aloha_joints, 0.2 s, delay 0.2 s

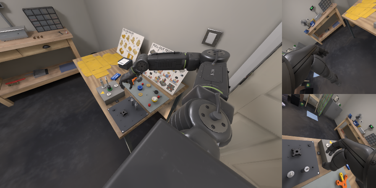R joints 103 86 -111 118 88 -44 -3, 458 -318 170, 1 0 -100, 82 57 1, 30, tips 12 18 104, 20 61 106, 5 60 105, -8 34 56, -17 33 50. L joints 136 54 -119 118 84 -68 64, 501 201 342, 0 0 -100, -100 0 0, 81, tips 13 10 103, 18 -89 104, 3 -90 105, -11 -90 102, -24 -88 86. Torso joints 734. Base. Head -48 49. Camera 105 -59 594, 44 -49 -75, -74 -67 0
[2.374, 0.943, -2.080, 2.060, 1.471, -1.191, 1.115, 1.00, 0.013, 0.010, 0.103, 0.018, -0.089, 0.104, 0.003, -0.090, 0.105, -0.011, -0.090, 0.102, -0.024, -0.088, 0.086, 1.793, 1.493, -1.936, 2.061, 1.543, -0.775, -0.050, 0.37, 0.012, 0.018, 0.104, 0.020, 0.061, 0.106, 0.005, 0.060, 0.105, -0.008, 0.034, 0.056, -0.017, 0.033, 0.050, 0.734, 0.000, 0.000, 0.000, -0.838, 0.847]

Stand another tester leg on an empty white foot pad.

[2.373, 0.941, -2.080, 2.058, 1.470, -1.191, 1.115, 1.00, 0.013, 0.010, 0.103, 0.018, -0.089, 0.104, 0.003, -0.090, 0.105, -0.011, -0.090, 0.102, -0.024, -0.088, 0.086, 1.677, 1.555, -1.999, 2.106, 1.436, -0.644, -0.054, 0.37, 0.013, 0.018, 0.105, 0.020, 0.061, 0.106, 0.005, 0.061, 0.106, -0.008, 0.034, 0.055, -0.018, 0.033, 0.050, 0.734, 0.000, 0.000, 0.000, -0.837, 0.846]
